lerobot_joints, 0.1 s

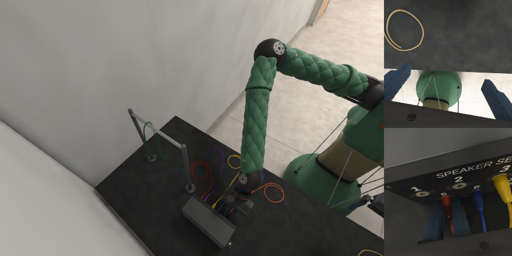R joints -57 143 35 97 73 -27 62, 951 -282 31, 63 12 -77, 18 -98 0, 13. L joints 100 35 -83 116 103 -97 82, 640 41 183, 0 0 -100, 0 -100 0, 110. Torso joints 488. Base. Camera 1134 -226 849, -37 -50 -79, -76 65 -5
{"right_j1.pos": -56.8, "right_j2.pos": 142.7, "right_j3.pos": 35.5, "right_j4.pos": 97.2, "right_j5.pos": 73.2, "right_j6.pos": -27.3, "right_j7.pos": 62.4, "right_grip.pos": 11, "left_j1.pos": 100.3, "left_j2.pos": 35.4, "left_j3.pos": -83.4, "left_j4.pos": 116.1, "left_j5.pos": 102.7, "left_j6.pos": -97.5, "left_j7.pos": 82.0, "left_grip.pos": 100, "t1.pos": 488.2, "forward.pos": 0.0, "left.pos": 0.0, "turn_left.pos": 0.0}

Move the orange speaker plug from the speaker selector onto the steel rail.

{"right_j1.pos": -56.3, "right_j2.pos": 142.1, "right_j3.pos": 35.3, "right_j4.pos": 98.3, "right_j5.pos": 72.1, "right_j6.pos": -27.6, "right_j7.pos": 63.3, "right_grip.pos": 0, "left_j1.pos": 100.3, "left_j2.pos": 35.4, "left_j3.pos": -83.4, "left_j4.pos": 116.1, "left_j5.pos": 102.7, "left_j6.pos": -97.5, "left_j7.pos": 82.1, "left_grip.pos": 100, "t1.pos": 488.2, "forward.pos": 0.1, "left.pos": 0.0, "turn_left.pos": 0.0}
